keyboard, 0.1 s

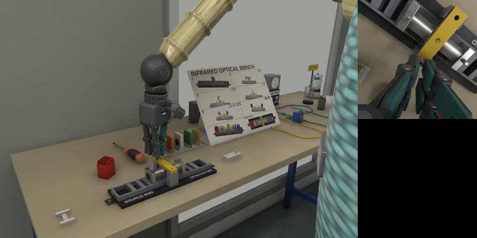R -70 346 758, -5 100 5, -57 1 -82, 8. Camera 433, 0 32 95, 100 0 0

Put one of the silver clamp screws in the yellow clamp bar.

> w1 z15
